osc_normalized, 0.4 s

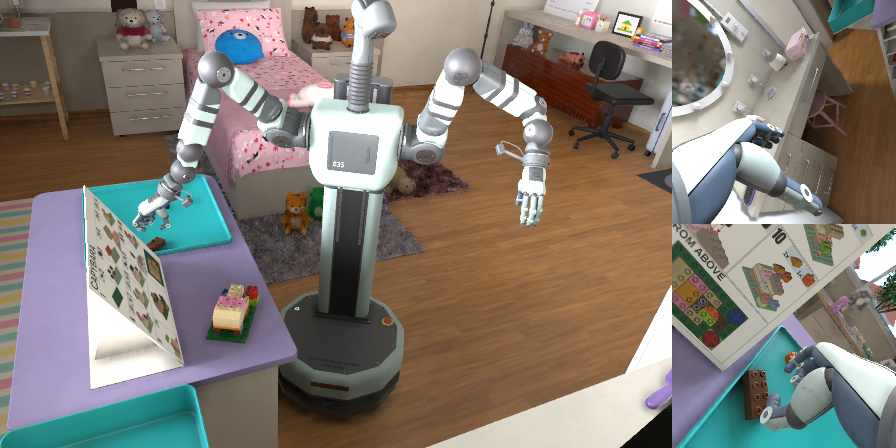R 346 -536 848, 2 -3 -100, 47 -88 3, 21, tips 13 16 91, 13 63 92, 6 37 63, -8 34 55. L 322 457 1042, 0 0 -100, -100 0 0, 81, tips 13 10 103, 18 -89 104, 3 -90 105, -11 -90 102. Base. Camera 1516 100 1688, -84 -8 -53, -14 99 6

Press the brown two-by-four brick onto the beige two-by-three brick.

[-0.008, -0.019, -0.120, 0.003, 0.004, 0.039, 0.48, 0.000, 0.000, 0.000, 0.000, 0.000, 0.000, 0.000, 0.000, 0.000, 0.000, 0.000, 0.000, 0.004, 0.003, -0.003, 0.000, 0.000, 0.000, -1.00, 0.000, 0.000, 0.000, 0.000, 0.000, 0.000, 0.000, 0.000, 0.000, 0.000, 0.000, 0.000, 0.000, 0.000, 0.000]
